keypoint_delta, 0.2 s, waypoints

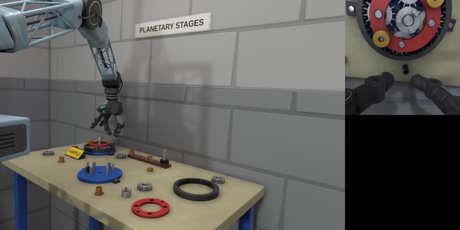R -307 257 1341, 1 99 14, -84 -7 53, 24, tips 0 -25 176, 30 124 157, 0 23 178, -30 123 158. Base. Camera 348, 1 11 99, 100 -5 0

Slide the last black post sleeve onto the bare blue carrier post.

R499526522505499501500498509t500500500i500500500m500500500r500502498
